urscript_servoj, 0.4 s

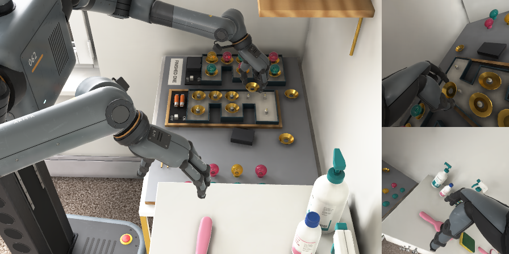R joints 72 111 -58 131 -92 61 -135, 449 -240 1163, -1 -1 -100, 100 1 -1, 96, tips 17 -13 122, 29 106 123, 6 107 125, -18 107 121. L joints 11 54 -18 89 64 -49 -15, 586 400 857, 0 0 -100, -91 40 0, 28, tips 17 -15 124, 26 -74 125, 6 -44 73, -13 -40 65. Torso joints 727. Camera 586 -766 1850, -13 68 -72, 99 15 -3
servoj([1.2485, 1.9361, -1.0176, 2.2810, -1.6096, 1.0709, -2.3492]) # right
rq_move(0) # right
set_thumb([0.017, -0.013, 0.122]) # right
set_index([0.029, 0.106, 0.123]) # right
set_middle([0.006, 0.107, 0.125]) # right
set_ring([-0.018, 0.107, 0.121]) # right
servoj([0.2006, 0.9492, -0.3167, 1.5479, 1.1254, -0.8553, -0.2571]) # left
rq_move(182) # left
set_thumb([0.017, -0.015, 0.124]) # left
set_index([0.026, -0.074, 0.125]) # left
set_middle([0.006, -0.044, 0.073]) # left
set_ring([-0.013, -0.040, 0.065]) # left
set_torso([0.727])

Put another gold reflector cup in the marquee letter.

servoj([1.2485, 1.9377, -1.0177, 2.2818, -1.6090, 1.0700, -2.3498]) # right
set_index([0.029, 0.106, 0.124]) # right
servoj([0.1842, 0.9472, -0.3197, 1.5739, 1.1021, -0.8519, -0.2311]) # left
rq_move(189) # left
set_thumb([0.017, -0.017, 0.124]) # left
set_index([0.026, -0.072, 0.125]) # left
set_middle([0.006, -0.044, 0.074]) # left
set_ring([-0.013, -0.040, 0.066]) # left
